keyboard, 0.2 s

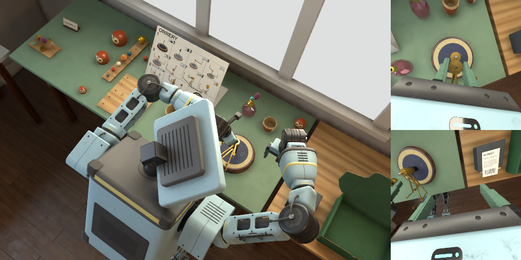R 357 1334 569, -1 100 -1, 82 0 -57, 110. L 195 1442 734, 42 89 19, 41 0 -91, 31. Base. Camera 1635, 2 88 47, 100 -2 0

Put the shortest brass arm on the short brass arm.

L> d2 f1 w1 x31
